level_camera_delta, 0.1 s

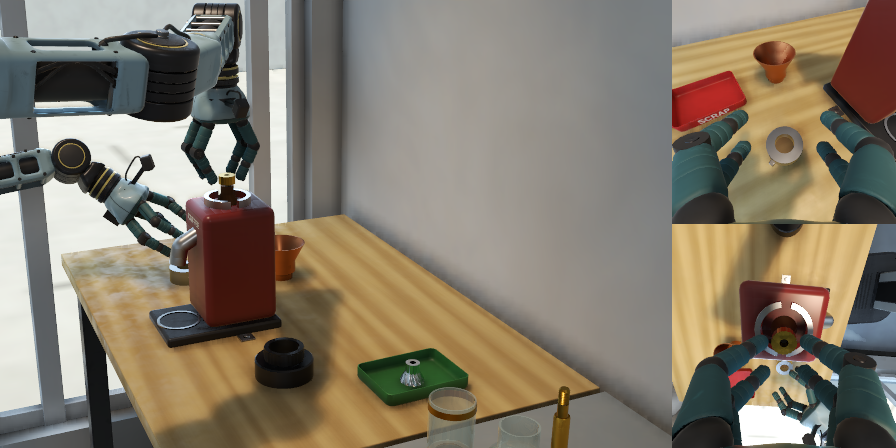R -174 396 1399, 0 100 0, -86 0 -50, 31, tips 18 -23 131, 19 24 131, -19 23 131, -19 -23 131. L -275 556 1554, 81 59 -2, -3 0 -100, 72, tips 19 44 131, 19 -44 131, -19 -45 131, -19 44 131. Base. Camera 642, 0 33 95, 100 -1 0

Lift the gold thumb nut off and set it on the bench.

R511501502501571500499t500500500i500500500m500500499r500500500 L500500500500500500501t500500500i500499500m500500500 B500500500
